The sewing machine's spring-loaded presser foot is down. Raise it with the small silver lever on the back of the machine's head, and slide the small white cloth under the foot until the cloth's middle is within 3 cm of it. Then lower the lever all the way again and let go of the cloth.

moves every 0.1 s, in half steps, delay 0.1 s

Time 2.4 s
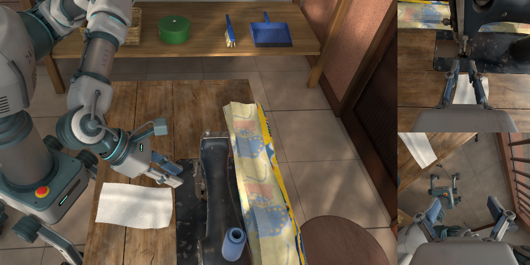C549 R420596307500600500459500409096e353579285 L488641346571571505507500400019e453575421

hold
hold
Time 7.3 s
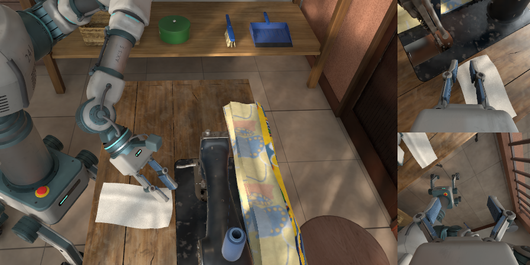C549 R420596307500600500459500409096e353579285 L483655344562571467452500412026e463579433

hold
L498502504
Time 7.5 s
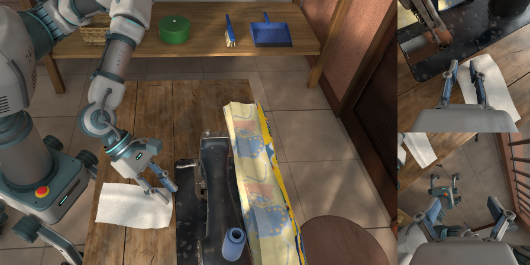C549 R419596307500600500459500409096e353579285 L483656344562570466452500412026e463578433

R501496503
L499502502499500502490
L501502503499500502490
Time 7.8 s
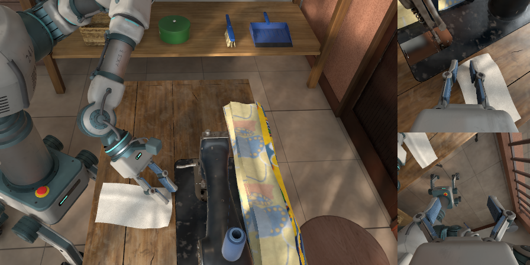C549 R419596307500600500459500409096e353579285 L483656344562570466452500412026e463579433

L501502503502500501490
L501502503502500501492
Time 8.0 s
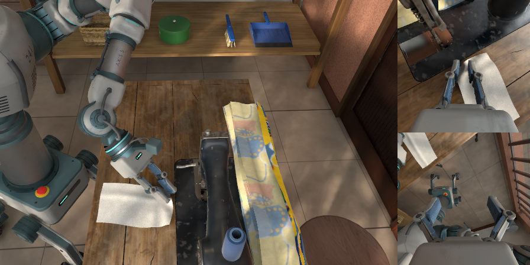C549 R419596307500600500459500409096e353579285 L483656344562571466452499412014e463579433

L498502504500500500493
L500502504
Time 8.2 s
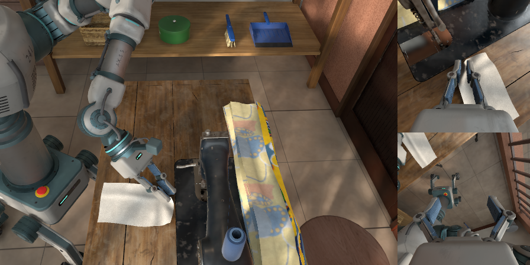C549 R419596307500600500459500409096e353579285 L483656344562570466452499412004e463579433

L500502504502500501495
hold
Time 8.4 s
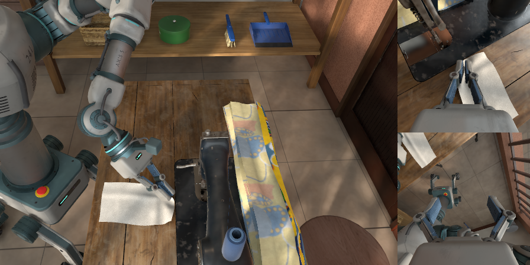C549 R419596307500600500459500409096e353579285 L483656344562570466452499412002e463579433

hold
hold
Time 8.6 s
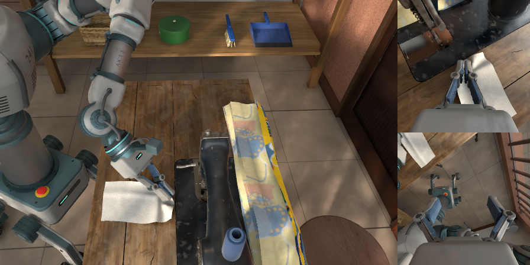C549 R419596307500600500459500409096e353579285 L483656344562571466452500412001e463579433

L500498504
L501490507
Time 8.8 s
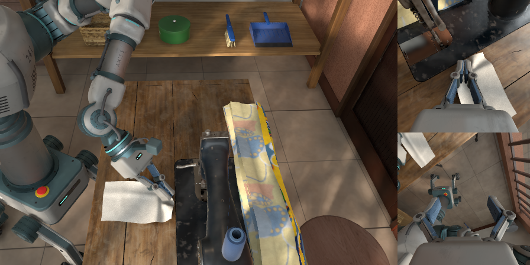C549 R419596307500600500459500409096e353579285 L483656344562571466452500412001e463579433

L505484516500490500500
L511484526498476499500
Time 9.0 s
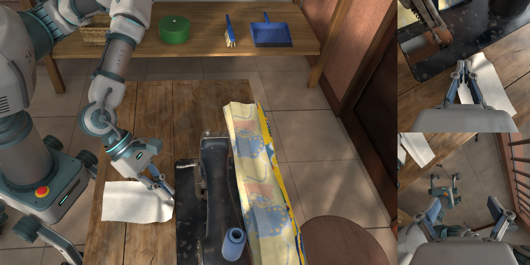C549 R420596307500600500459500409096e353579285 L483655345562571467453500412001e463578434

L513490531500466500500e489498481
L517496533504462500500e487500473
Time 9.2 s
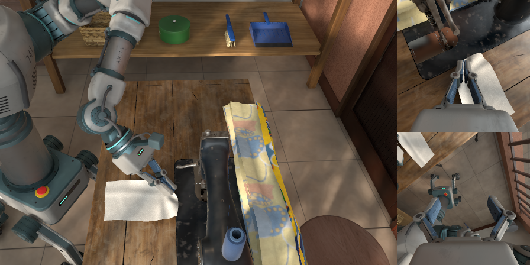C549 R420596307500600500459500409096e353579285 L485654348565571473463499407001e462577433

L519500532503460499500e491508473
L519506532498462499500e497514479
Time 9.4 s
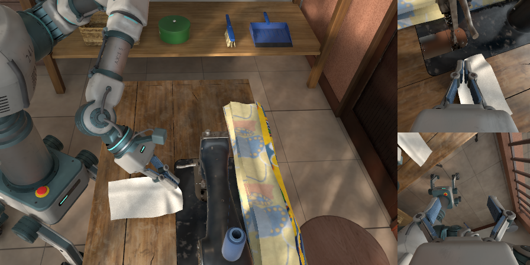C549 R419596307500600500459500409096e353578285 L487654351569571484477501403001e461577430

L517504524498472499500
L507500513498486499500
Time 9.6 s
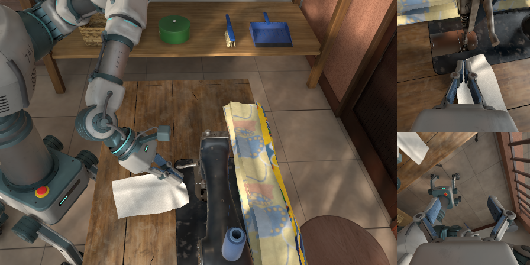C549 R420596307500600500459500409096e353579285 L489655354570571493490500401001e461578429

hold
L498496504500500500500
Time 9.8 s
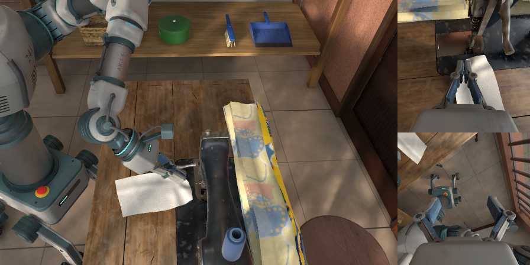C549 R420596307500600500459500409096e353579285 L490655355571571495494499400001e460578429

L499496502
hold
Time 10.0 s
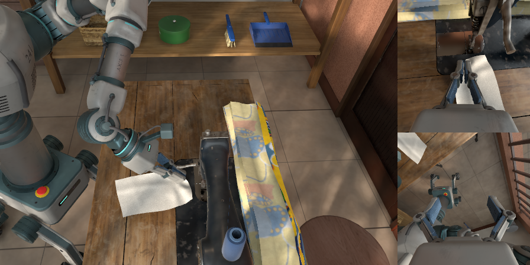C549 R420596307500600500459500409096e353579285 L490655355571571495494500400001e461578429

L505498507500494500500
L518500518500486500500
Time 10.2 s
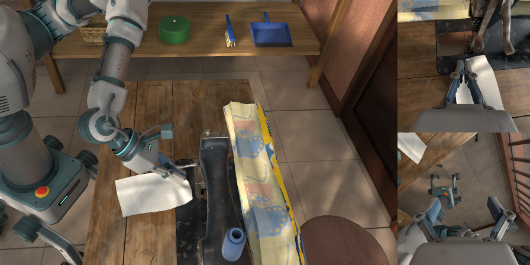C549 R419596307500600500459500409096e353579285 L490655355571571497496500400001e461578429

L528500519500486500500
L535498511500496500500
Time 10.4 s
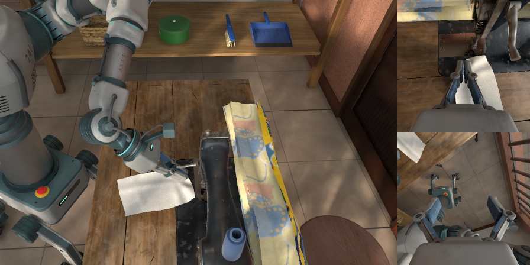C549 R419596307500600500459500409096e353579285 L492655357571571500500500400001e461579429

L537494507500510500500
L538490506498522499500e518502531
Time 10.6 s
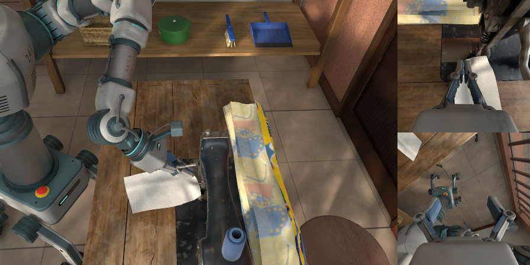C549 R420596307500600500459500409096e353579285 L496656358571571500500500400001e463580431

L539490507498530499500e518500539
L539494507500532500500
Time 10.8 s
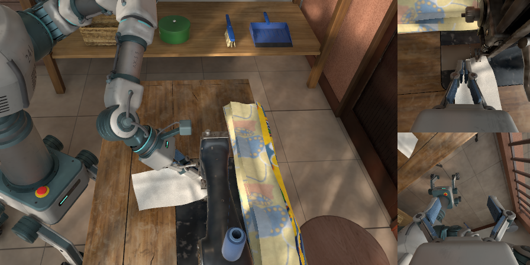C549 R420596307500600500459500409096e353579285 L501655358570571493490500400001e465579436

L527500509500524500510
L512500511
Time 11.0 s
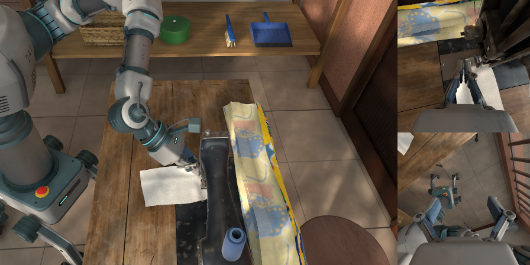C549 R420596307500600500459500409096e353579285 L505655359569571485479500402001e467580441

L495494511
L478482507
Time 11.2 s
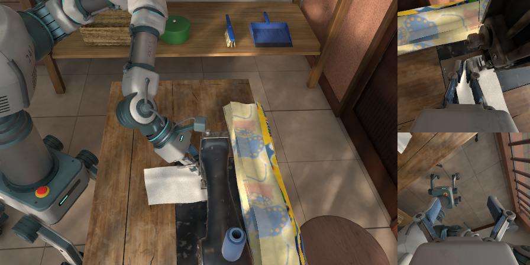C549 R420596307500600500459500409096e353579285 L506655360569571483476500403012e467579442

L464478500500502500512
L452482489500508500500
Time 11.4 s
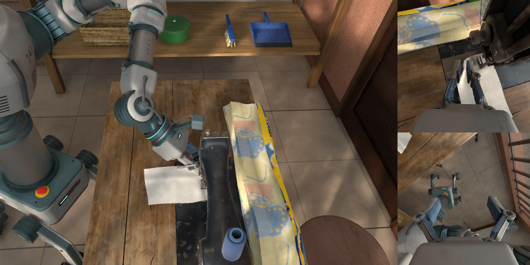C549 R420596307500600500459500409096e353579285 L503653360569571483476500403014e466578442

L447492475500508500526e486492475
L449506467500502500500e483504453
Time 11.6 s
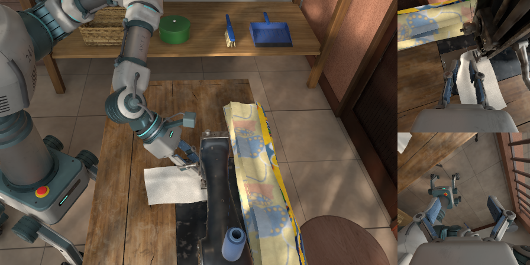C549 R420596307500600500459500409096e353579285 L497652358568571480473500404026e464576440

L462518474500498500500e491514457
L483524489e501522471
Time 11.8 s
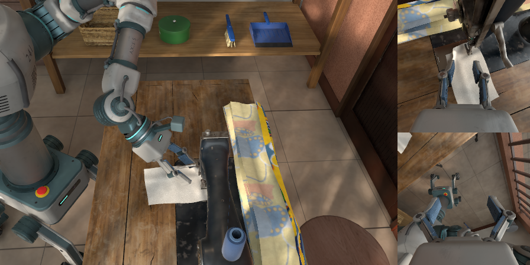C549 R419596307500600500459500409096e353579285 L492653354568571481473500404045e463577435

L503516499e505516489
L514506503500502500500
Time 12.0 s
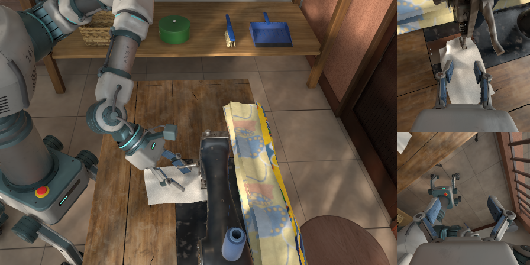C549 R419596307500600500459500409096e353579285 L491656353568571481473500404046e463578434

L523504503499506502500
L533502501499506502500
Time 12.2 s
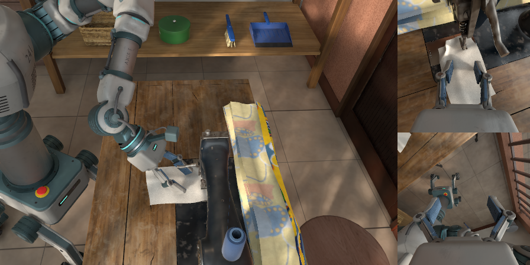C549 R419596307500600500459500409096e353579285 L493656353568570480472500404046e464579435

L538502499499506502500
L541502499499508502500
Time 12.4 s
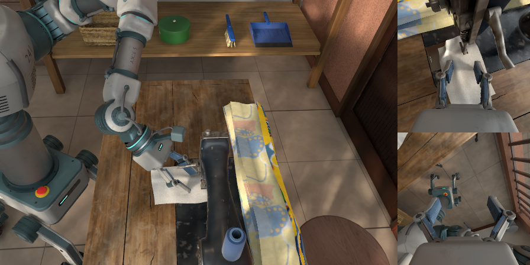C549 R419596307500600500459500409096e353579285 L497656353567571479470500405045e465580437

L531496500500506500500
L506486505e499494506
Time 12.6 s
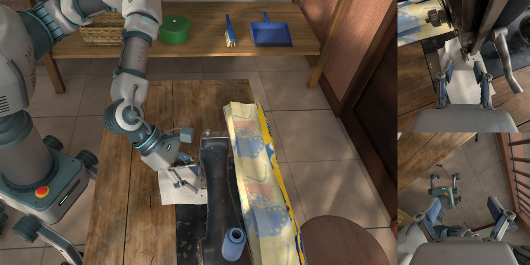C549 R419596307500600500459500409096e353579285 L501656352567571477467500405045e467581438

L477478506498496499500e489486495
L450476506498484499500e481484477
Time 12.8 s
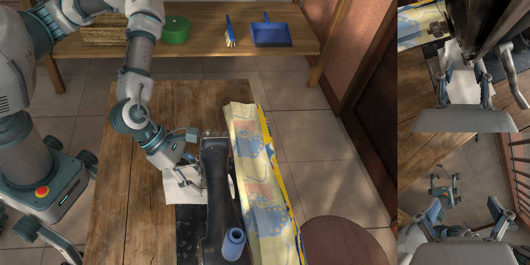C549 R420596307500600500459500409096e353579285 L501655353567571477467500405046e465579438

L436474499500476500500e470484458
L435458487500474500500e463482450
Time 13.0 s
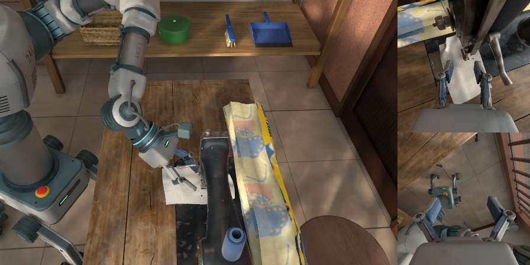C549 R420596307500600500459500409096e353579285 L494652353568571481474499403046e462576434

L450444479500474500487e464486452
L475426474500472500500e463488454
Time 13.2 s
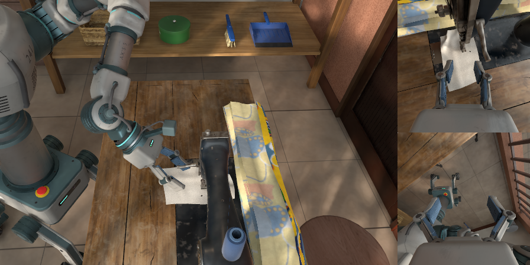C549 R420596307500600500459500409096e353579285 L488648351570571488484500401045e458574429

L493428478500472500479e467494459
L506440488500474500500e475500465
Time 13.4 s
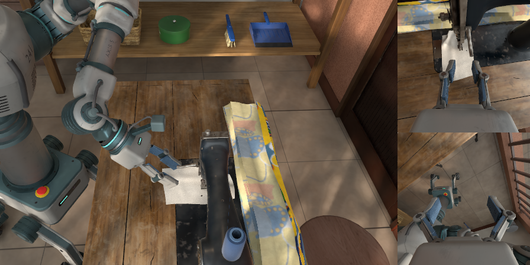C549 R419596307500600500459500409096e353579285 L486640348571571496494500400030e454572425

L509458496500480500500e484504474
hold
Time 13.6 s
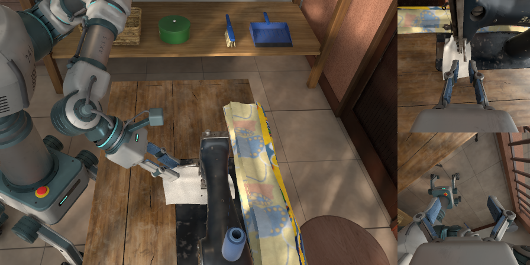C549 R420596307500600500459500409096e353578285 L487634346571571502504500400021e452572423

hold
hold
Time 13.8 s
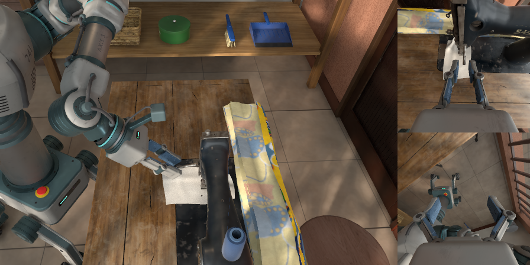C549 R419596307500600500459500409096e353578285 L487633346570571504506500400021e452572423

hold
L498496504500500500479
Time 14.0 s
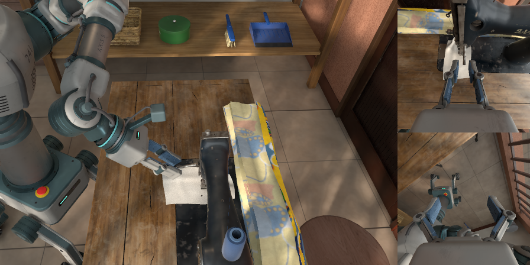C549 R420596307500600500459500409096e353578285 L487633346571571504506500400021e452572423

hold
hold
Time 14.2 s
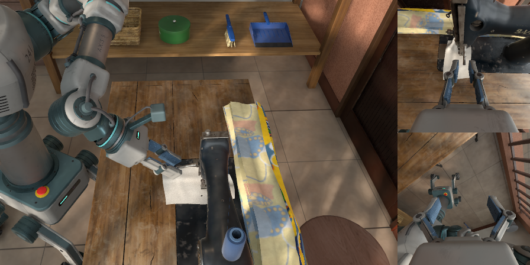C549 R420596307500600500459500409096e353578285 L487633346570571504506500400017e452572423

hold
hold
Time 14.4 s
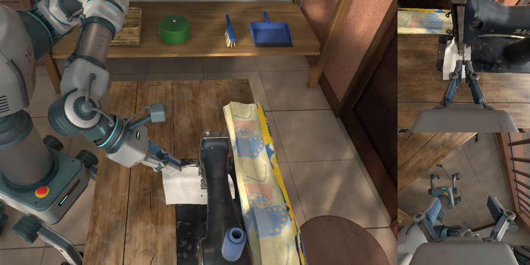C549 R420596307500600500459500409096e353578285 L487633346571571504506500400006e452572423

hold
L500504504
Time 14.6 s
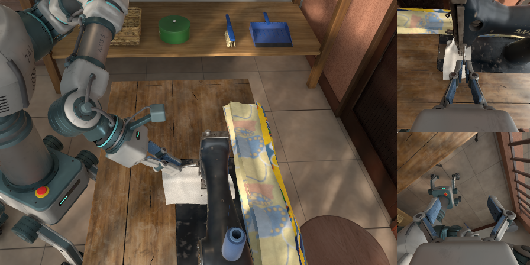C549 R420596307500600500459500409096e353578285 L487633346571571504506500400005e452572423

L504514505
L511524505
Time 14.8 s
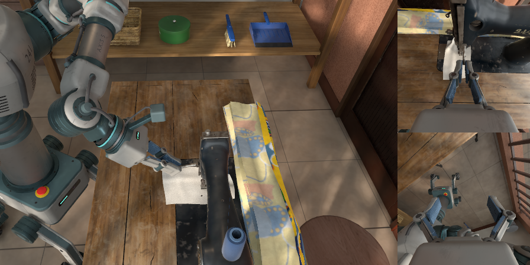C549 R419596307500600500459500409096e353578285 L487633346571570504506500400005e452573422

L517530506
L521526506
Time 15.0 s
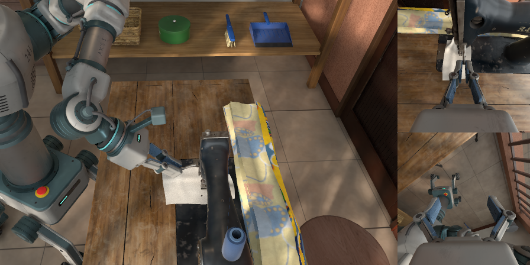C549 R419596307500600500459500409096e353578285 L489637346571570504506500400006e453574422

L526520506
L526516506
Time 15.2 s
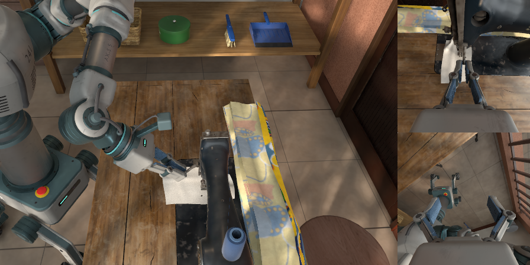C549 R420596307500600500459500409096e353578285 L491639346571570504506500400006e455576422

L528510507
L523508507
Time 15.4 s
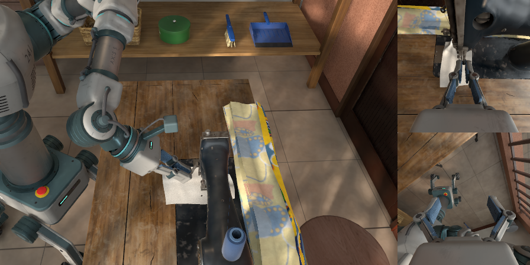C549 R419596307500600500459500409096e353578285 L494641347571570504505500400006e456577423

L515504505
L511504505500498500513
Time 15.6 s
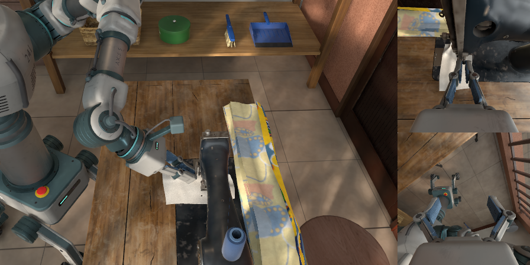C549 R419596307500600500459500409096e353578285 L495641347571570503505499400006e456578423

hold
hold
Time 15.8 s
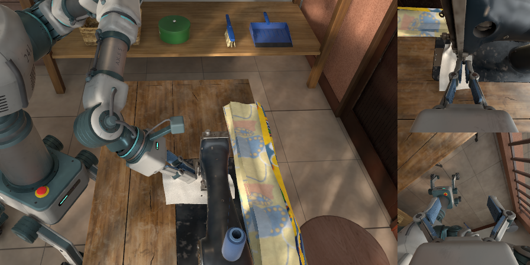C549 R419596307500600500459500409096e353578285 L496641347571570504506499400015e456578423

hold
L492496503500500500510e493500492
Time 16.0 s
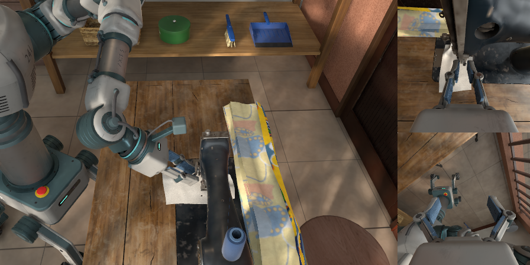C549 R419596307500600500459500409096e353578285 L496642347571570504506500400018e456578423

L470492501e486494488
L446478500499500502535e482486491
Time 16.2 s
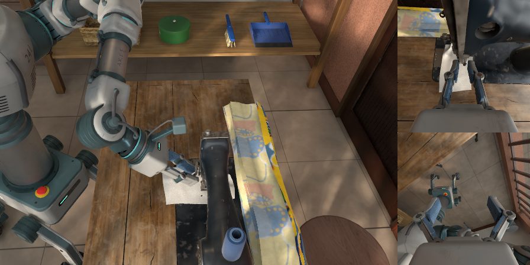C549 R420596307500600500459500409096e354579285 L495642347571570504506500400029e455577422

L433458499e477478493
L428448499500500500540e472474493
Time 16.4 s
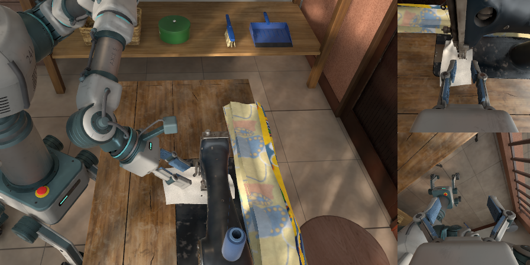C549 R420596307500600500459500409096e353579285 L489639347571571504506499400045e452573422

L429448498500500500540e473478491
L446460500500500500522e484490492
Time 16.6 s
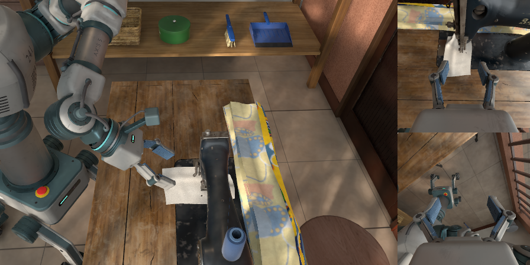C549 R419596307500600500459500409096e353578285 L481633346571571504506499400084e449570422

L474480502e497504492
L495494502
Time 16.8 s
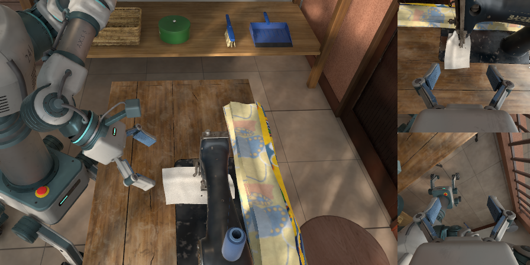C549 R419596307500600500459500409096e353579285 L476630346571570504506499400096e448569422

hold
hold
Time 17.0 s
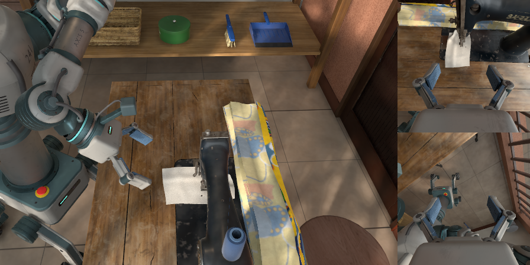C549 R420596307500600500459500409096e353579285 L476629346571571504506499400096e449569422

hold
hold
